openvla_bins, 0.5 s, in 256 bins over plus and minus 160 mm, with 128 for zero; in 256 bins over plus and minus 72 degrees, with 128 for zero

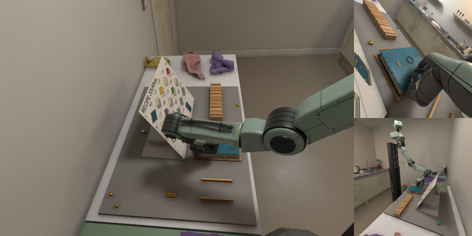R 118 141 979, 11 73 67, 92 -34 22, 5, tips 23 38 128, 25 70 131, 8 54 76, -13 52 68. Base. Camera 817, -8 -74 -67

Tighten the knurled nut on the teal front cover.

128 128 128 128 128 128 34 128 122 128 127 137 128 128 127 135 128 126 134 128 128 128
